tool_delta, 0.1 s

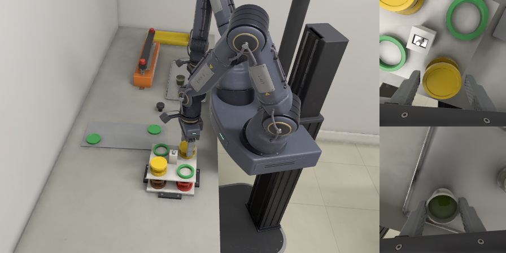R 95 918 1359, 0 100 0, -41 0 91, 47. L 57 844 887, 0 100 0, -25 0 97, 66. Base. Camera 962, 5 65 76, 100 -8 0

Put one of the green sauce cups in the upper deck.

R500500480500499499498 L500499496500500500500
